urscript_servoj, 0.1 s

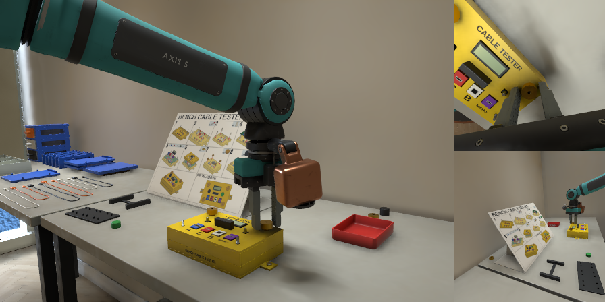R joints 6 -5 113 0 72 104, 591 -54 66, 0 0 -100, 94 -33 0, 31. Camera 160 -493 281, 61 78 -13, 79 -62 -3
servoj([0.1024, -0.0828, 1.9655, 0.0009, 1.2594, 1.8095])
rq_move(182)

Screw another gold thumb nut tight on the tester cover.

servoj([0.1049, -0.0828, 1.9657, 0.0065, 1.2553, 1.2032])
